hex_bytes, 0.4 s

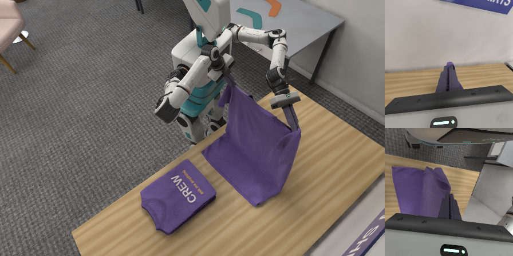R 126 890 882, 42 89 16, 68 -43 59, 2. L 367 891 585, 27 47 -84, -85 -29 -44, 3. Base. Camera 2097, -7 82 57, 100 8 0

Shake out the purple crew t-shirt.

80579B7D48107DC84EFFF7D18EB8457C47F6834FD8800801846
